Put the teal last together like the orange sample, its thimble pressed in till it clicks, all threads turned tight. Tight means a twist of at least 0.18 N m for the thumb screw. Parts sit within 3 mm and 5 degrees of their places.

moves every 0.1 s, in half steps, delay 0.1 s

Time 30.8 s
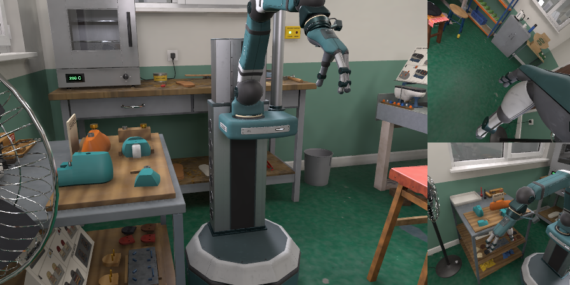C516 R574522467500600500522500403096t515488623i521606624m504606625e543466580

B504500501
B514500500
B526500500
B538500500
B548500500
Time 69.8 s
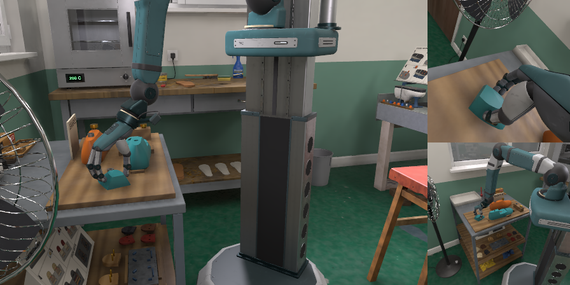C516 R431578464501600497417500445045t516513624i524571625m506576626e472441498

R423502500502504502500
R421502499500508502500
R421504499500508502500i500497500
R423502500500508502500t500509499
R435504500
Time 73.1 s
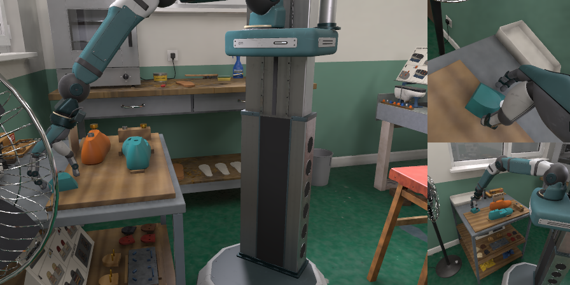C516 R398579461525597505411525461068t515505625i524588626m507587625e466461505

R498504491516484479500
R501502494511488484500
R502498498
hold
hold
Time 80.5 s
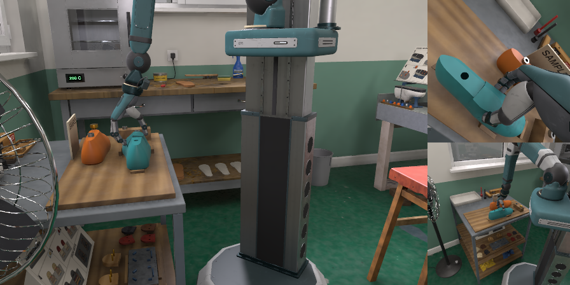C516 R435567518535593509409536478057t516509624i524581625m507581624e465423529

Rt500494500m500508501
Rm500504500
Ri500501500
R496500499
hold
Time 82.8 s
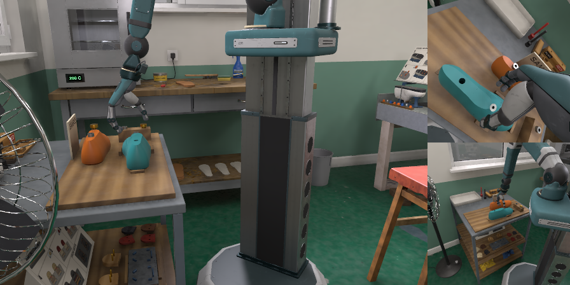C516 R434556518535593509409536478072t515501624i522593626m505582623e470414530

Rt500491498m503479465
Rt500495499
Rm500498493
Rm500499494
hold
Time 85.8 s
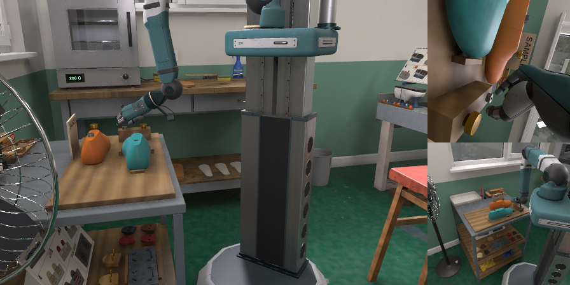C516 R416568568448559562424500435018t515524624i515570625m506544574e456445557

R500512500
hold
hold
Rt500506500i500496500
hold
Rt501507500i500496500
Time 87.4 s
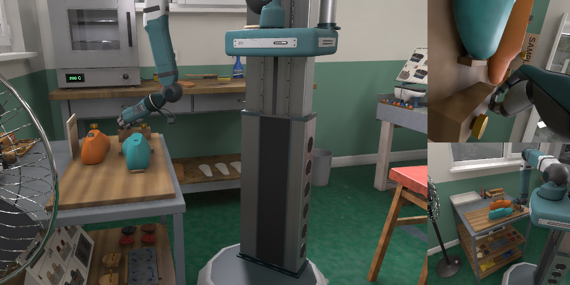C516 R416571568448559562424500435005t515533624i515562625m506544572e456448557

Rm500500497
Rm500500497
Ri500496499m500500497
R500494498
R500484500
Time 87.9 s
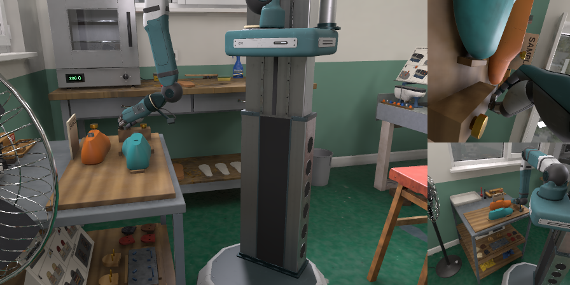C516 R416570568448559562424500435005t515533624i516563625m506544567e456448557

R500474500
R502470500
R500466500
R500462500
R500442498
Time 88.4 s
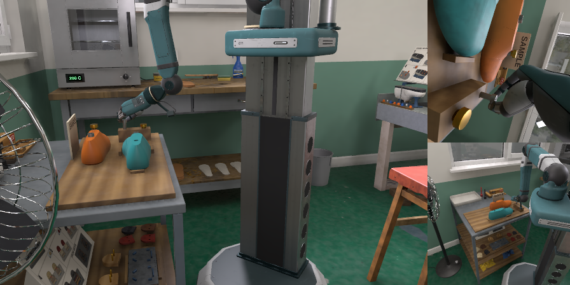C516 R416563568448559562424500435005t515533624i515563625m506544567e457441557

R503426493500498500500
R514430468500492500500
R525444442500486500500t500504499
R534468417500480500500t500505499i501495499
R541492402500476500500t500506498i501494498m500501499
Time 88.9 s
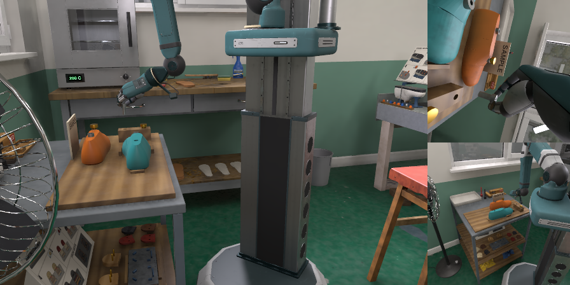C516 R419546559444559558429500430005t515533624i515563625m506544567e462425552

R544502396500474502500t501508498i501493498m500501498
R544502394500472502500t501509498i501492498m500501498
R545500392500470500500t501510497i501491498m500500498
R543500392500470500500m500500498
R543502392500470500500
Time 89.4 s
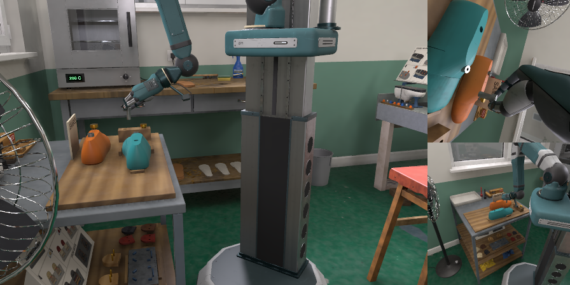C516 R431546530431559542449500414004t515534624i515563625m507545564e463425533

R545502392500468500500i502490497
R545504392500468500500
R542510398500470500500
R530530428498480500500
R515548462498490500500
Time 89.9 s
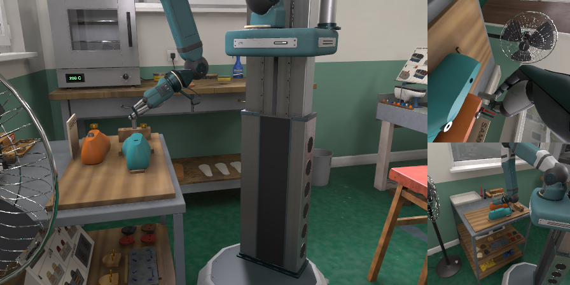C516 R441548503422558522474501404004t515534624i516562625m507545563e469427512

R505536485t501508498i501492498
Rt500504499i500495499
R503500496i500496499m500500501
R502500498t501504499m500500502
Rm500499503
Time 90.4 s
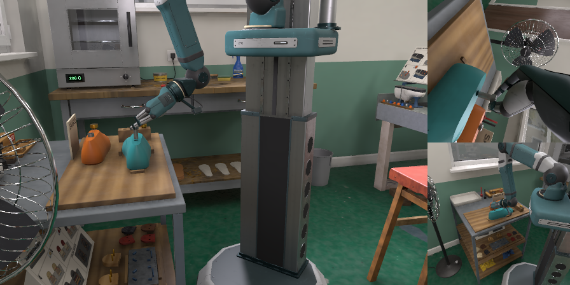C516 R443554500421559519476500403005t515534624i516563625m507545563e469434507

hold
R500502500
R500508500
R498514500
R498522500
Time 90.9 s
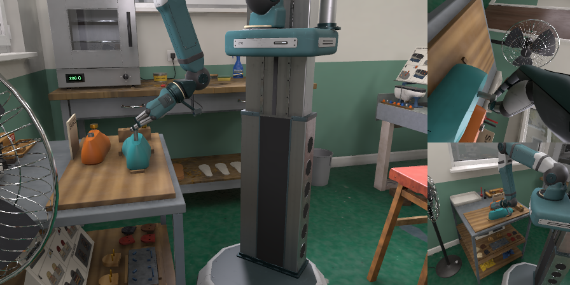C516 R442555500421559519476500403005t515534624i516563625m507544566e469435507

R500528500
R500534498
R502528498t500502499i500498499
Rt500501500i500501500
R500502500t500498500i500503500
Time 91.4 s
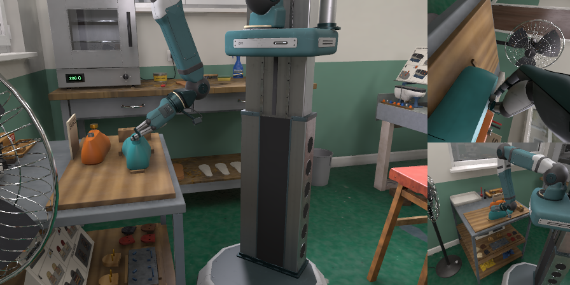C516 R442562500421559519476500403006t515533624i516563625m507544566e467443506

R500500500t500496500i500504500
Rt500495500i500505500
Rt500495500i500502500m500500501
Rm500500504
Rm500500506
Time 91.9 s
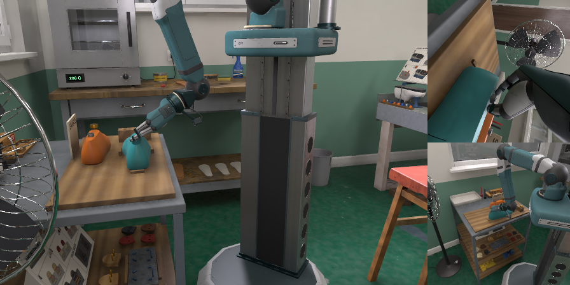C516 R442562500421559519476500403014t515527625i516568625m507544567e467443506

Rm500500506
Ri499500500m500499503
Rm500500502
hold
hold
R499486494500498500500
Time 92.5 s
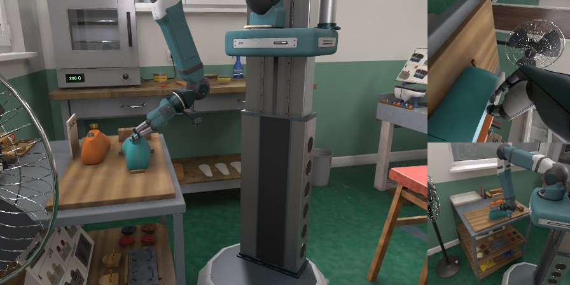C516 R442562500421559519476500403014t515526624i515568625m507543573e467443506

R498474487
R498482477500496498500
R495500471500494500500
R496512479m499500501
R499520494
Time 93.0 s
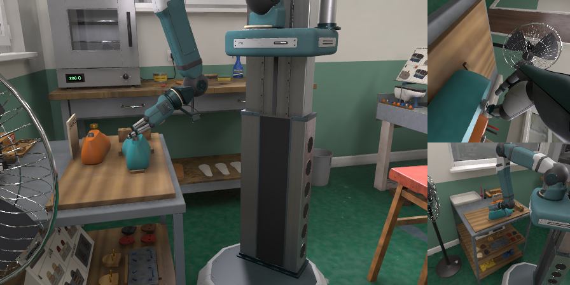C516 R441560495421559517480500402014t515526624i515568625m507543573e469439504

R500522498m500500501
R500524498t505499500
R498520498500500498500t508498501
R498510498t512497501
R499490496t516497502
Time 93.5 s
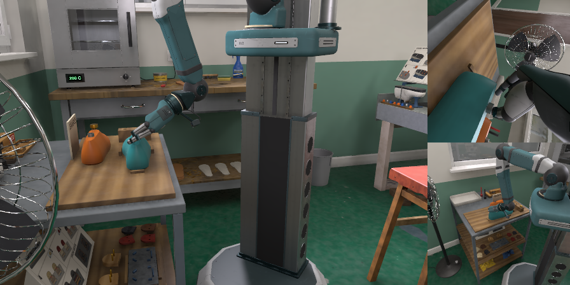C516 R442563495420558517480501402013t506528623i515568625m507543574e468443504

R501472496t516497502
R503462496t514498501
R503460496t509500500
R502474498t498501500
Rt493501500
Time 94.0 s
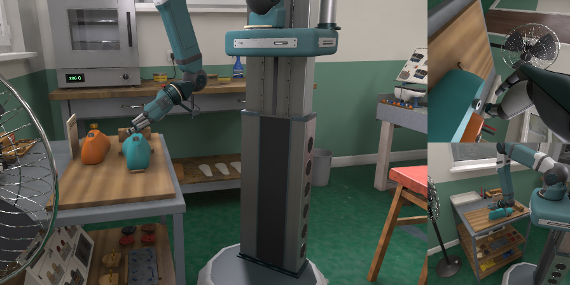C516 R441555494421559516480500402016t523524625i515568625m507543574e470435504

hold
Rt495501500
Rt498501500
Rt499496501i501506502m499500504
Rt500485502i500518502m499504520
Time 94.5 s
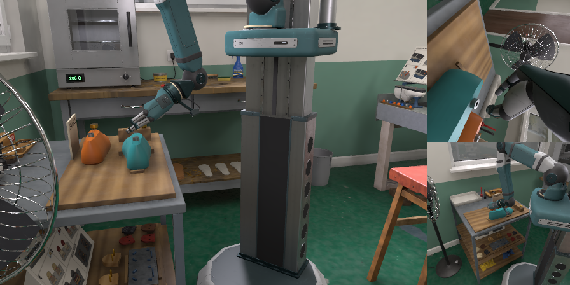C516 R442554494421559516480500402015t515526625i515568625m507543574e471433505

Rt500472501i505529501m498525542
Rt500468498i505529498m499549545
Rt500476496i508520496m500553528
Rm502540509
Rm502521500
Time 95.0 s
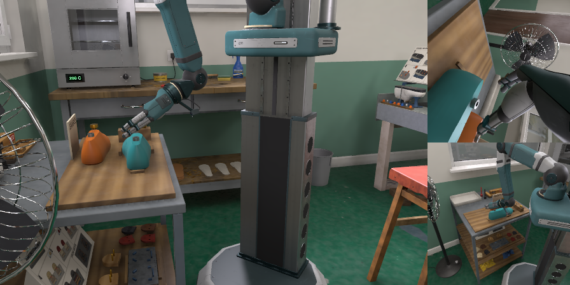C516 R442554494421559516480500402092t515491624i522602626m505592626e471433505

hold
hold
hold
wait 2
R492502543494518489500t500517501i500491500m500488500
R486502587486536477500
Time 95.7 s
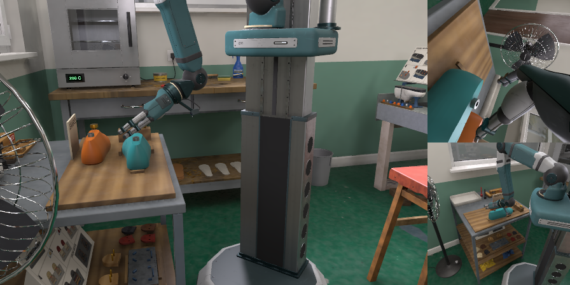C516 R442554494421559516480500402096t515488623i523602626m506606625e471433505

R483502603482544474500t500514500i500491499m500488500
R483504603482546476500t500512500i500492499m500488500
R481504598482548478500t500514500i500489500m500488500
R483502599482548478500t500514500i500488500m500488500
R483502601481548480500i500488500m500488500
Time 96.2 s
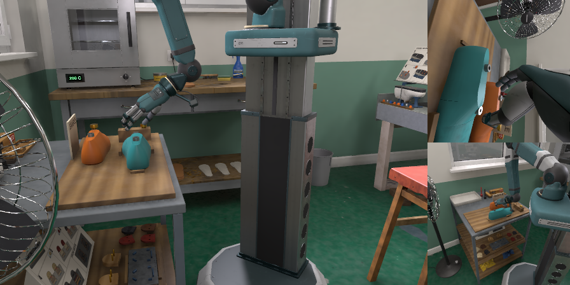C516 R438556519445578532444494418061t515511624i523587625m506587625e464428523

R483504601481548482500t500502500i500495500m500494500
R483504601481548484500t500501500i500495500m500495500
R483504599481548484500t500499500i500499500m500499500
R483504601481548484500t500505500i500497500m500497500
R483504601480548486500t500501500i500499500m500499500
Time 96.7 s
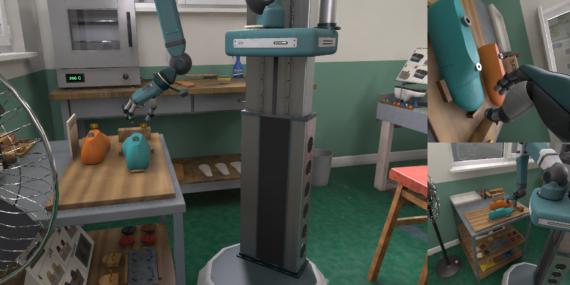C516 R435558545475591533413494452042t515519624i523575625m506576625e463423544

R485504603480550488500t500505500i500497500m500497500
R487508599481548490500t500499500i501499500m500499500
R489524577485536491500
R492538551491522494500
R497530526496510497500
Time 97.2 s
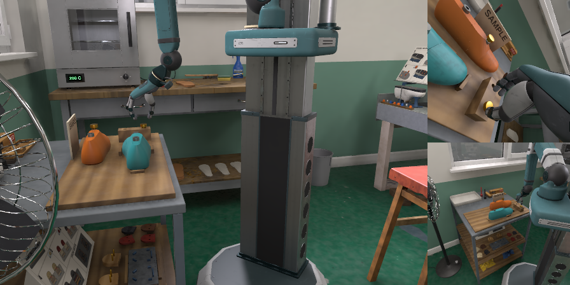C516 R432561569498598522400499493037t515521624i524573625m506573625e465421563

R500510510500504500500
hold
hold
R500516500
R500530500t500504500i500495500m500495500
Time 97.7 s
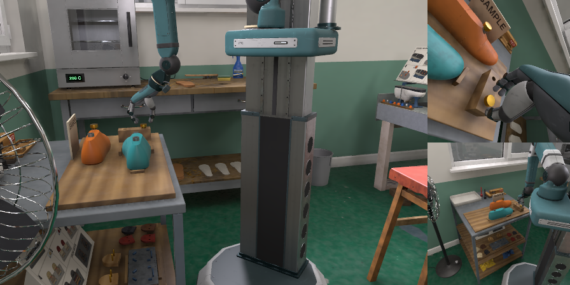C516 R432565572500598520400500498038t515520624i524573625m506573625e464425565

R500522500
Rt500504500i500495500m500495500
Rt500504500i499494500m500495500
Rt500504500i500494500m500495500
Rt500504500i500494500m500495500
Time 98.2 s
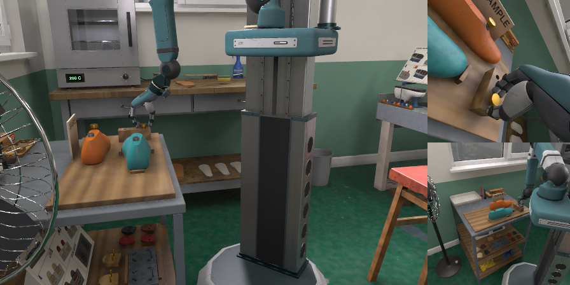C516 R432569572499598520400500498028t515524624i524567626m506567625e463429566

Rt500504500i500494500m500495500
Rt500504500i500496500m500495500
Rt500503499i499497499m500499499
Rt501510498i499494498m500496498
Rt501517494i498490496m500493496
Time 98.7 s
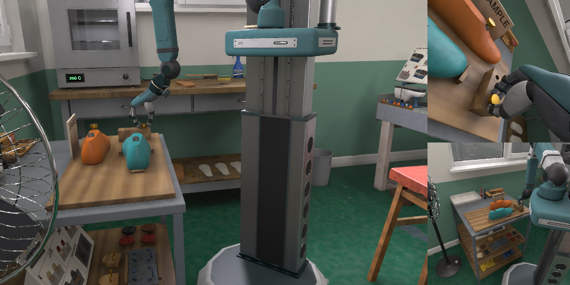C516 R432569572499598520400500498020t515527625i524563626m506562626e463428566

Rt502519494i498489496m500491496
Rt502520494i498488496m499490496
Rt502519494
hold
hold
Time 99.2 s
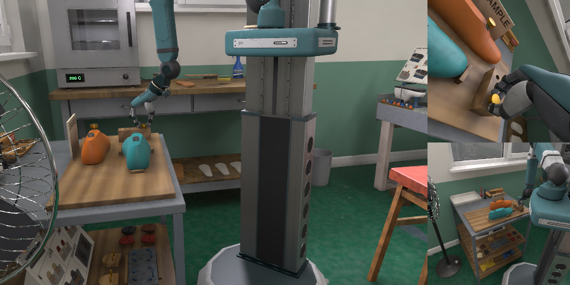C516 R432569572499598520400500498018t515529624i524562625m506561625e463429566

R500492500
R500482500
R500470500
R500460500
R500454500
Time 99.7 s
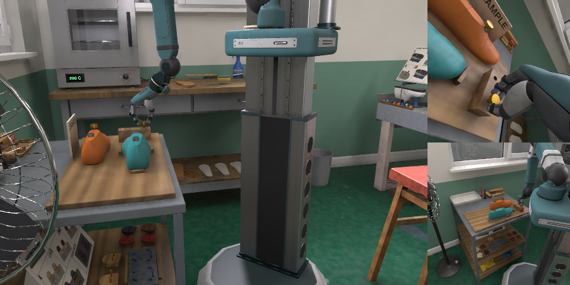C516 R432566572499598520400500498018t515529624i524562625m506561625e464425565

R500452498500498500500
R502448480500494500500
R505448454500488500500
R508464424500482500500
R508480404500476500500
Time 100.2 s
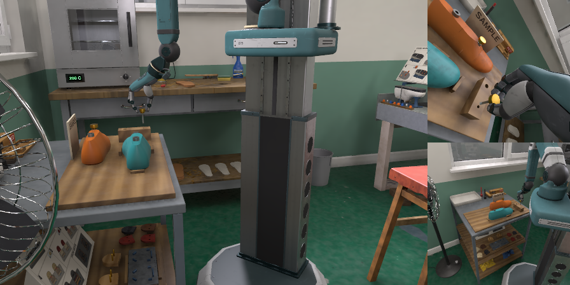C516 R432552568498598520400500493018t515529624i524562625m506561625e470412561

R508488394500472500500
R509490390500470500500
R511490388498470498500
R511492388498472500500
R509500400498474500500
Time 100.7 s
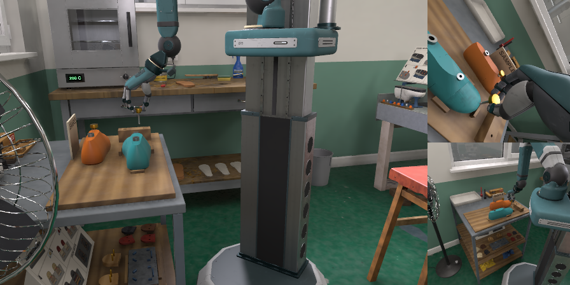C516 R435548541494598520405500468018t515529624i524562625m506561625e472408543

R508510416500478500500
R504510448
R502504478498496500500
hold
hold
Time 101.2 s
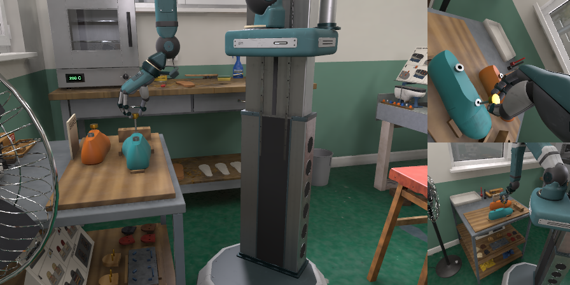C516 R436549524491598518411500454018t515529624i524562625m506561625e473409532

hold
hold
R498502498m500492497
R497506495
R498510498500498500500
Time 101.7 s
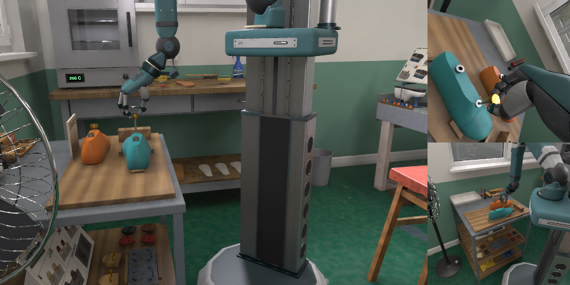C516 R436550523491598518411500454018t515529624i524562625m506561625e473409532

R500514500
R500520500
R500528500
R500532500
R500528500
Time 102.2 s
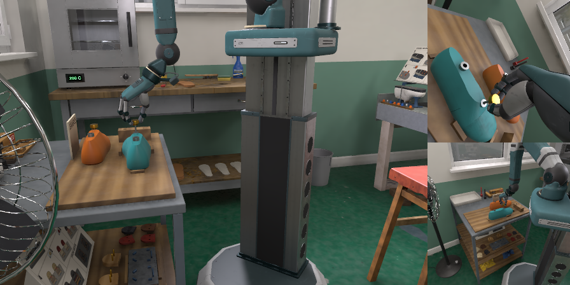C516 R436555523491598518411500453018t515529624i524562625m506561625e470414531

R500522500
R500516500
R500508500
hold
hold
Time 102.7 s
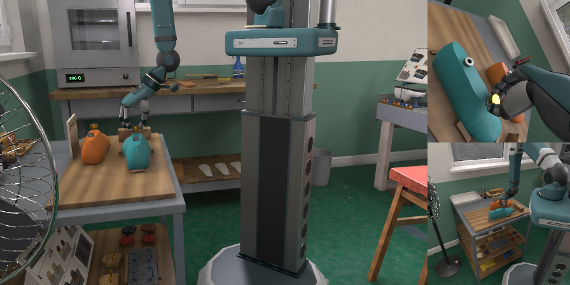C516 R436560523491598518411500454018t515529624i524561625m506562625e467419531

R500500500500500500500t501510497i499494498m500496498
Rt501500500i500499500m500499500
Rt500498500i500502500m500502500
Rt500496500i500504500m500504500
Rt500494500i500509500m500508500
Rm500509500
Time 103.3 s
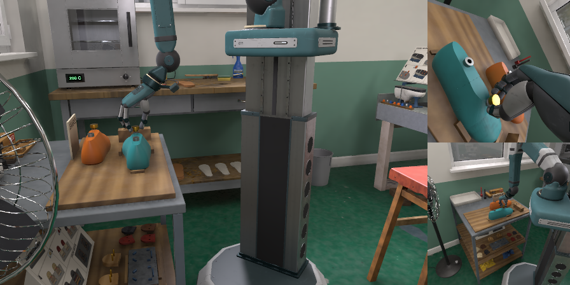C516 R436560523491598518411500454024t514525624i524564625m506565625e467419531

R500500500t501499500i500505500m500505500
hold
R500494500i499500500
R502484502
R502480502505496495500t500505500i500494500m500495500
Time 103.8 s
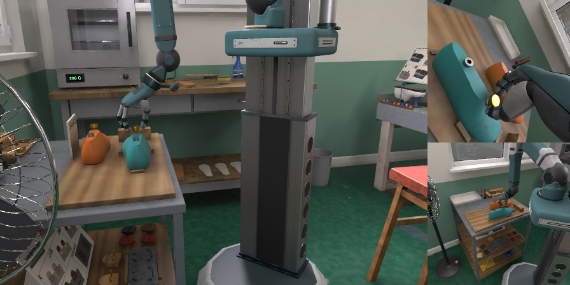C516 R436559523491598518411500454033t515523624i524571626m506571625e467419531

R498486500513486484500
R493494493522474470500i500494500m500495500
R488498488529462457500t500504500m500496500
R490500486532452449500t500502500i500498500m500499500
R492500486529448446500t501509497i499494498m500495498
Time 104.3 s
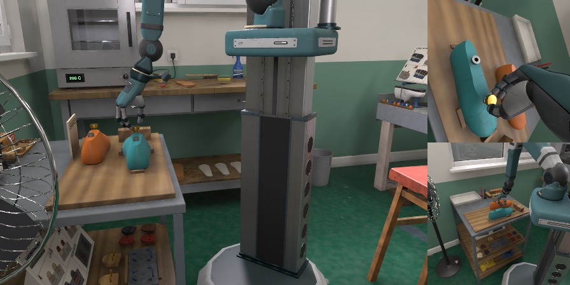C516 R435557522509593536428531438021t515529624i524564626m506565625e471413530

R494502489522452451500t500502499i500498499m500498499
R496504491516462460500t500508498i499495499m500495499
R499508494509476473500t501512497i499494498m500494498
R500514498t501513496m500494498
R502518502t500504499i500497499m500498499
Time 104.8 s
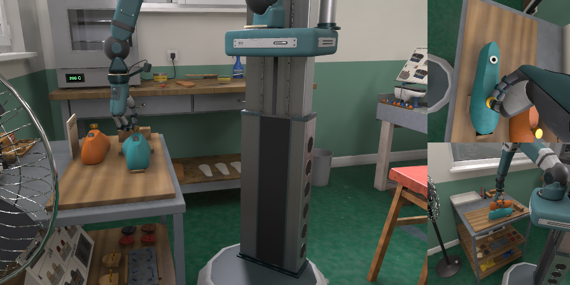C516 R435558521524580555468560427002t516541621i523556623m506558623e468419526

R503516505t499493502i501502501m500503501
R505514505t499491503i501503501m500504502
Ri500503501
R503510507t500495502
R502508509500502500500
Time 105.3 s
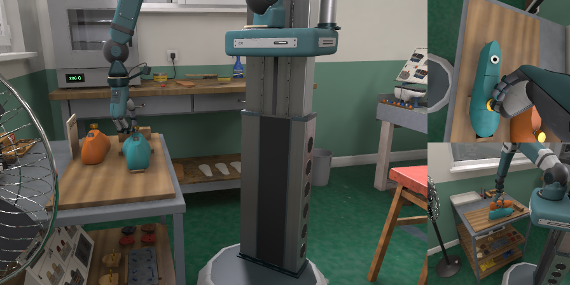C516 R435559521524580555468560427007t515537622i523558624m506560624e467421526

hold
hold
R501508506500518500500
R497508507500538500500
R494508511500568500500
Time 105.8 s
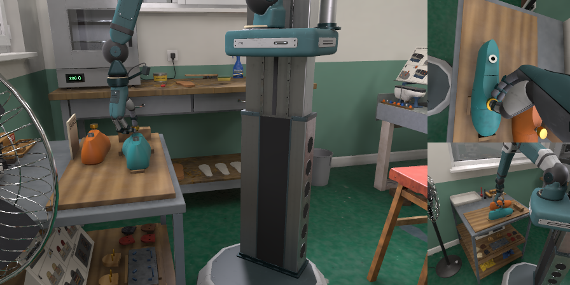C516 R434559521529580553462560430008t515537622i523559624m506560624e466422526

R493508515500594500500
R493506517500606500500
R496506520500608502500
R500506520500608502500
R503506519500608500500
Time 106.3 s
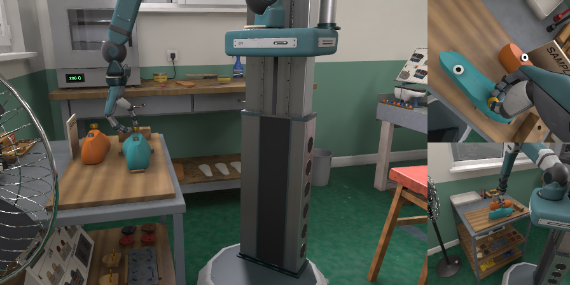C516 R433560523559580512422560484010t515535622i523559624m506560624e465422532

R507506518500606500500
R511506518500606502500
R515506515500608502500
R518506512500608500500
R519506510500608500500
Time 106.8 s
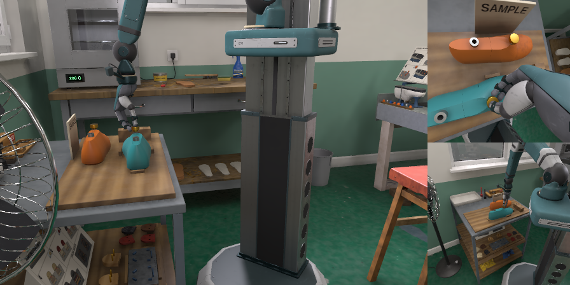C516 R434560525542580457444560557010t515535623i523560624m506560624e465420538

R519506506500608500500
R522506502500608500500
R521506498500608500500
R520506494500608500500
R518504491500608500500
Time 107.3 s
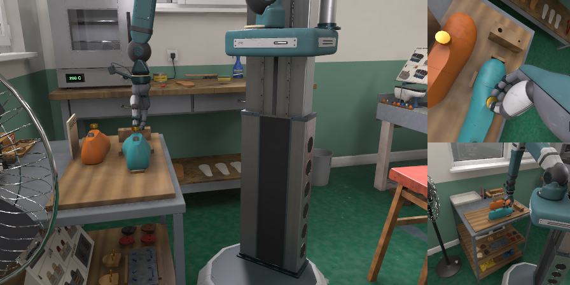C516 R436560526487580441517560578011t515534623i523560624m506560624e467416537

R514504488500606500500
R510504488500602500500
R509504487500580500500
R504504491500554500500
R499504496500528498500
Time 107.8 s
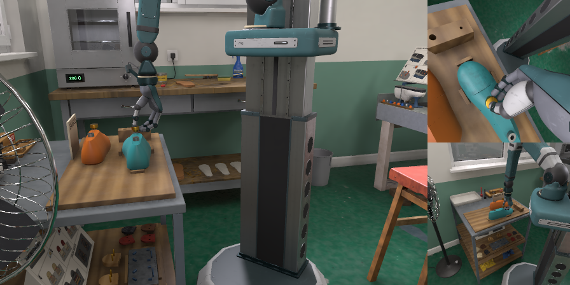C516 R438560525447580471569561539011t515534623i523560624m506560624e469415531

Rt501502500
R498504500500502500500
hold
hold
R497500504500484500500
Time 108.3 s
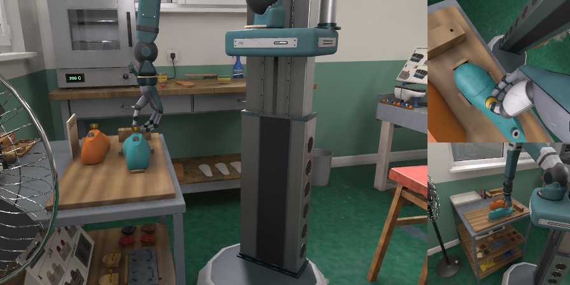C516 R438560525445580475572560534012t514533623i523559624m506560624e469415530

R495496507500462500500t501501500i501500500m500501500
R492494511500430500500t501498501i501502501m500502501
R487494514500402500500t500496501i501504501m501503501
R483496513500388500500
R482498509500384500500i500502500
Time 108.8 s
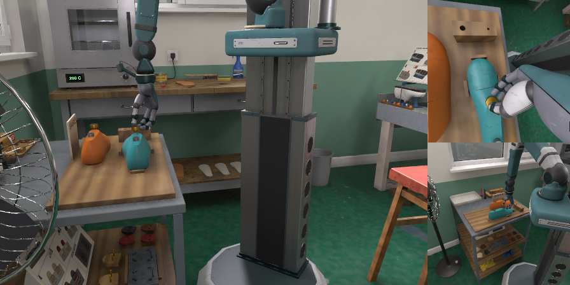C516 R437559526469580448541560569016t515532624i524562625m506563625e469414534

R481500503500384500500
R480500498500384500500
R481500494500384500500
R483500491500384502500
R484500487500384502500
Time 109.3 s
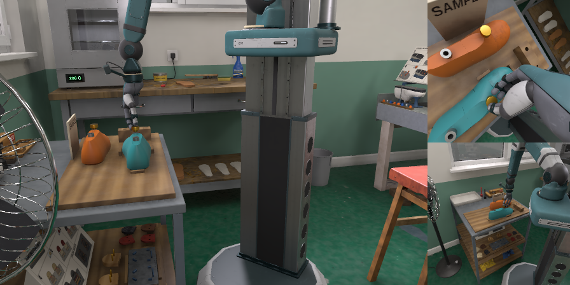C516 R434559526532580449459560568018t515530624i524563625m507563625e466417539

R487500483500384500500
R492500480500384500500
R496500481500384500500
R502500480500384500500
R506500481500384500500
